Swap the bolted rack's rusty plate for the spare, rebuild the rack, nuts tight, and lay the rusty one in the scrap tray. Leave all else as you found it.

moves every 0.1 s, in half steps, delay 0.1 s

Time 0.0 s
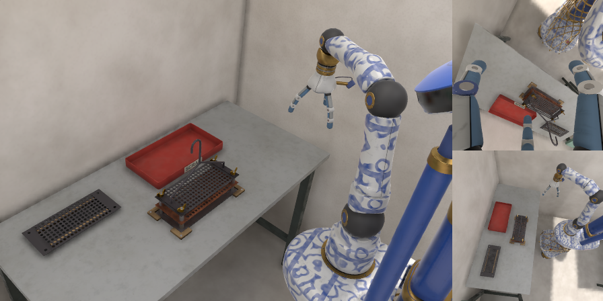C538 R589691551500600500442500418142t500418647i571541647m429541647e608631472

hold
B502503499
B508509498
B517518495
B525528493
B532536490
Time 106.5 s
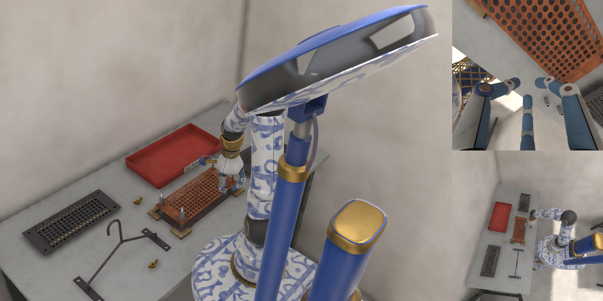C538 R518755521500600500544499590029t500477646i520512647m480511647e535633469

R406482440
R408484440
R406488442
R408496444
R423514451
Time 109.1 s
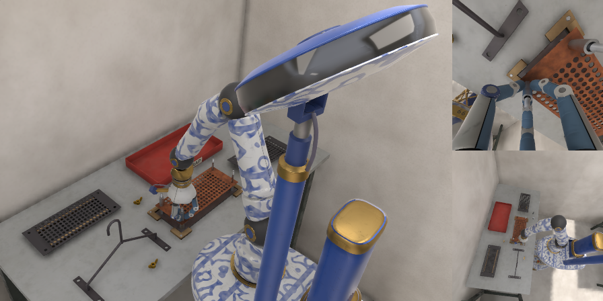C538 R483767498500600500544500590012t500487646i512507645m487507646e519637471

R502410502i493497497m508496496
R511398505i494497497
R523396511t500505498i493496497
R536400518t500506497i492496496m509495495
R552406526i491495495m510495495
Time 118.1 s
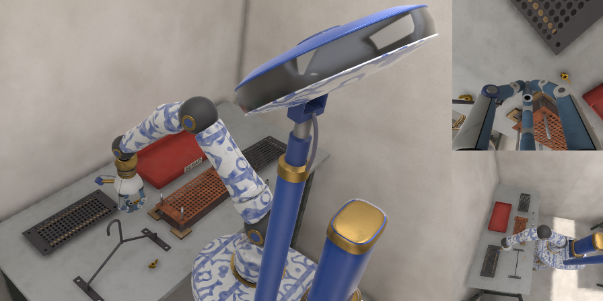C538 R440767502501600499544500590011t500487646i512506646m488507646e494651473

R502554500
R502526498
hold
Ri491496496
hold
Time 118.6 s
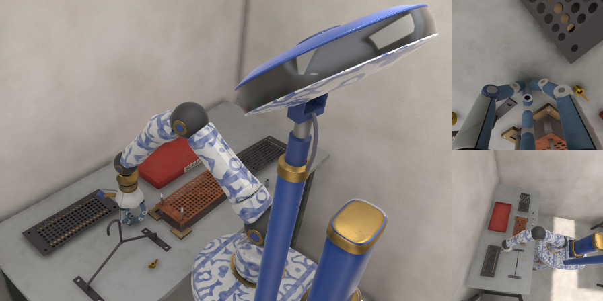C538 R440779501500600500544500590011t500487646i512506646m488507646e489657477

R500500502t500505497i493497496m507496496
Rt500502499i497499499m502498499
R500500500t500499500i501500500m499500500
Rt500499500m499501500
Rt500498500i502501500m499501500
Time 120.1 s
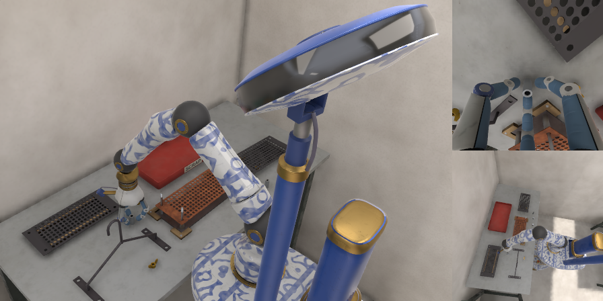C538 R440775501500600500544500590030t500476647i520511646m480511646e491655476

R515454506500504500500t500484500i515509500m485509500
R527460511500504500500t500483500i516509500m484509500
R537470514500506500500t500483500i516509500m484509500
R544478517500508498500t500482500i516509500m484509500
R546484517500508498500t500482500i516510500m484509500
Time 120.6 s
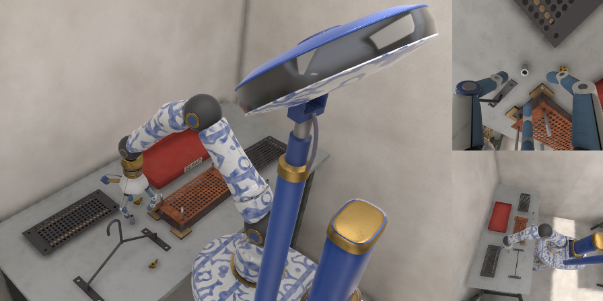C538 R445764503499600500547500588078t500452647i541523647m460523647e498648473

R548488519500508500500t500482500i516510500m484509500
R548492517500508500500t500484500i516509500m484509500
R548494517498508500500t500485500i515509499m484509499
R548494517498508500500t500483496i515509496m485509496
R548494519500510498500t500486494i515508493m485509493
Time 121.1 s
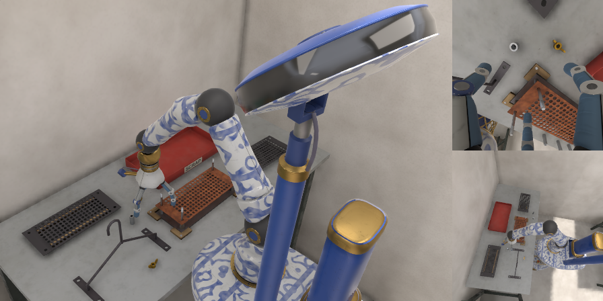C538 R457762508500600500554500584136t500424647i566538647m434538647e505644473

R550494520500510498500t500487493i513507492m488507492
R548496519500508500500t500491494
R550496520500508500500t500494496
R548496519500508498500
R548496519500508498500
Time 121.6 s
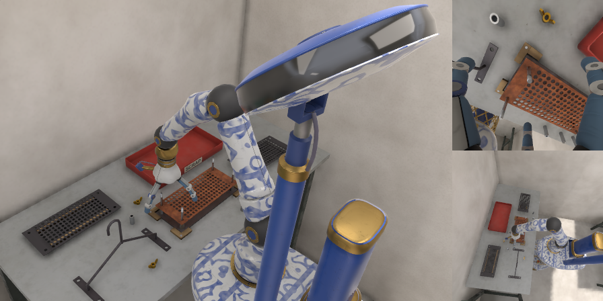C538 R470760513499600500560501580142t500405638i583548638m418547639e512641473

R550498518500508500500
R548498517500506500500
R541496514500504500500
R523498509
hold
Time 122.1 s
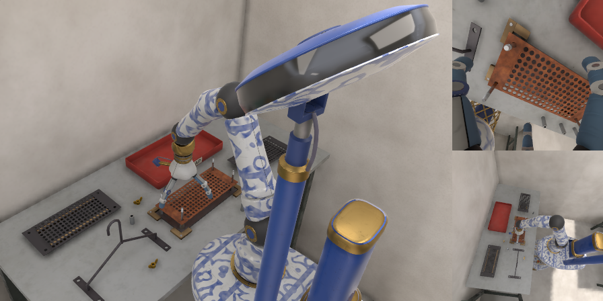C538 R483760518499600500565500576142t500404638i583548638m417548638e517639473

hold
R500500500
hold
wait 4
R500516502
R502536502
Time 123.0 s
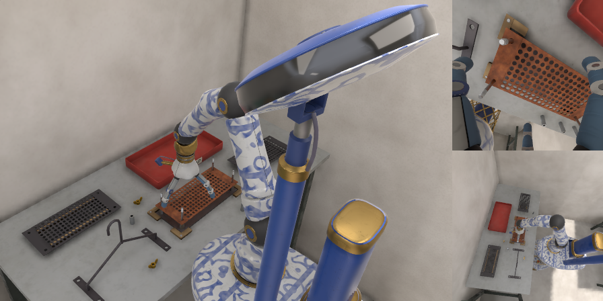C538 R484760518500600500565500576142t500404638i583548638m417548638e518639473

R502554502
R502560500e480526538
R502552500e484524533
R502534500e490518521
R500516500
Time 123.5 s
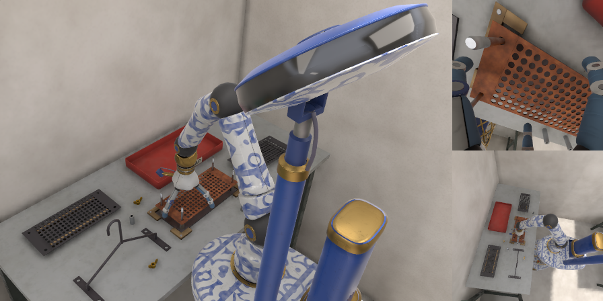C538 R484773519500600499565500576142t500404638i583548638m417548638e513644481

R500506500
R500500500
Rt500503502i496498503m502499502
Rt500505504i494497504m504498503
Rm504498503
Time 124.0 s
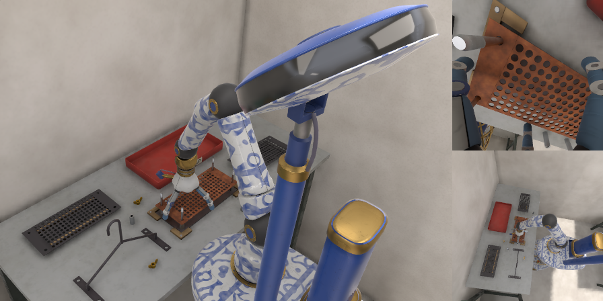C538 R484775519500600500565500576142t500406639i582547639m418547639e512645482

Rt500504503i495497503m504497503
Rt500505503i496498503m504498503
Rt500500499m504498503
Rt500499499i497498502m504498503
Ri496498503m504498503
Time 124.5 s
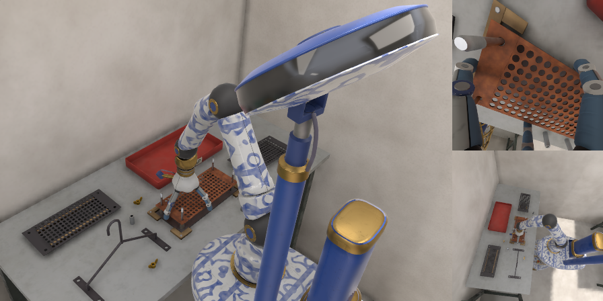C538 R484774519500600500565500576142t500410641i575544644m424544643e512645482

Ri496498503m505497503
Rt500502501i498499500m503498501
Rt500507503i492496502m509495503
Rt500511505i486492505m515492506
Rt500512505i485492506m517491506
Rt500510504
Ri485495505m516494505
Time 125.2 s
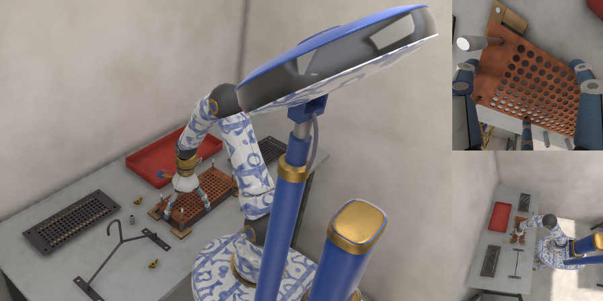C538 R484774518500600500565500576142t500413643i572539646m427539646e512645482

Rm516495505
hold
Rt500511504i481493505m520493505
R496502498t500520506i469487506m532487506
R493502493t500521506i467486506m534486506
Ri467488506m535487506
Ri465489506m536489506
hold
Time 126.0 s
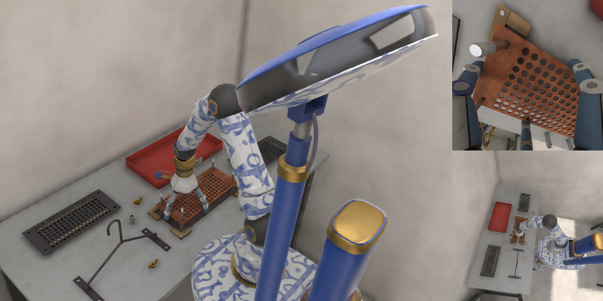C538 R483774517500600500565501576142t500420645i571537646m428537646e512645482

Rt500513504i464490506m536491506
R500502500t500518504i457487505m544486505
R496502496t500523505i449483504m552482504
R493500493t500523505i447482503m554481503
Rt500521504i446482502m555481502
R498500498t500518503i448484503m553483503
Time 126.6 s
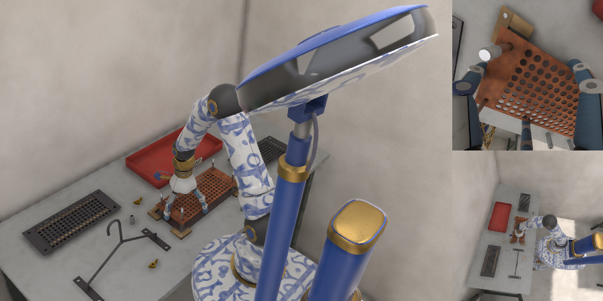C538 R482774516499600499565501576141t500425647i571537646m429537646e512645481

Rt500517503i448485503
R500498500t500516503m554484503
R500496500t500515503i447485503
hold
Rt500514503i446486503m555485503
Rt500513502i446486502
Rt500512502i445487502m556485502
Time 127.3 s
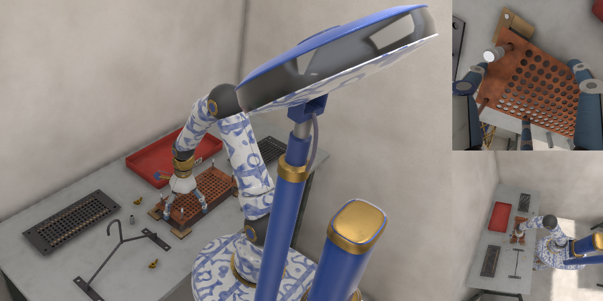C538 R482774516499600499565501576141t500425647i570537646m429537646e512645481

Rm556486502
Rt500511502m557486502
Rt500510502i444487502
Rm557487502
R502500500t500509502i443488502m558487502
R502498502500500500500t500508502
R500488502m559488502
R500478500t500507502i442489502
R500472500i442489501
R500468500t500506501m560488501
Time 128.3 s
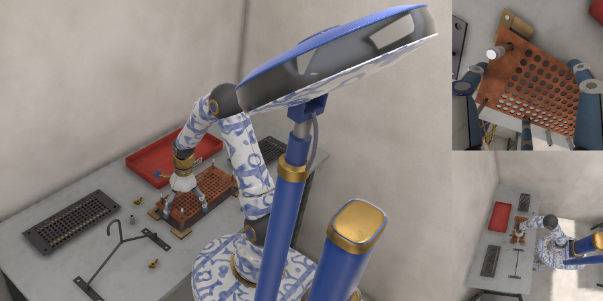C538 R482772516499600499565501576141t500424647i570537646m429537646e513644480

R500468500t500505501i441489501
R500472500m560489501
R500480500
R500486502
R500490500
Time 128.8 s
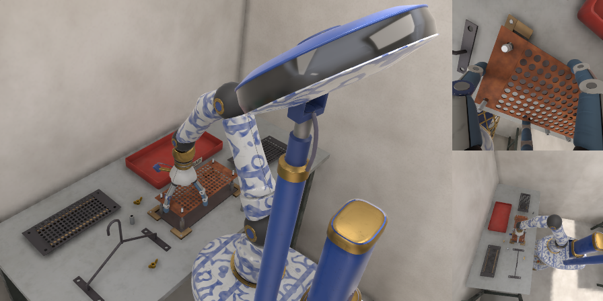C538 R482765516499600499565501576142t500423646i571537646m429538646e516640476

hold
R500496500t500505501
Rm561488501
hold
Rt500504501
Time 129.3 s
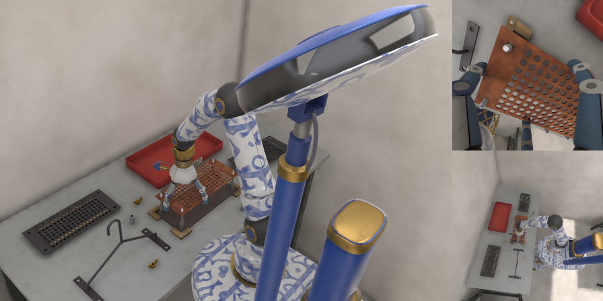C538 R482764516499600499565501576142t500423646i571537646m429537646e516640475

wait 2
R500496500
R500490498
R500476498t500505502i440489501
R500462500
R498450504
R491446511
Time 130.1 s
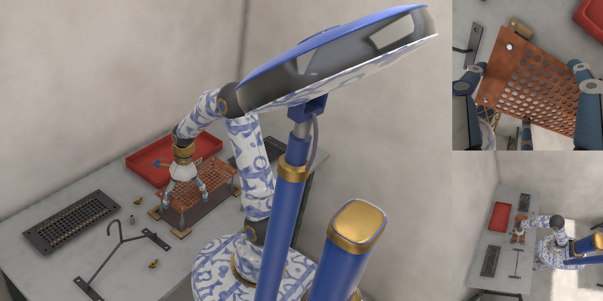C538 R482759516499600499565501576142t500423647i571537646m429537646e518638473

R475458523
R460474538
R444494554
R437506562
R437512560
